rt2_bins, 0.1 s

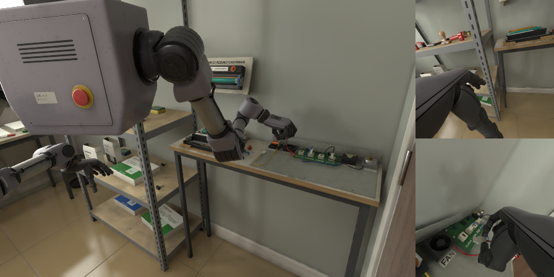R 493 -536 90, 3 -34 -94, -24 -91 33, 3, tips 15 33 108, 22 57 110, 5 45 62, -12 43 55, -28 41 51. L 223 217 13, 9 -37 -92, -100 -7 -7, 96, tips 15 12 123, 26 -105 124, 5 -106 125, -16 -106 122, -40 -102 103. Base. Camera -498 -387 503, 91 19 -38, 18 -98 -7

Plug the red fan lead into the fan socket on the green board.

0 127 120 130 125 139 136 255 128 128 128 128 128 128 128 128 128 128 128 128 128 128 128 128 128 128 128 128 128 0 128 128 128 128 128 128 128 128 128 128 128 128 128 128 128 128 128 128
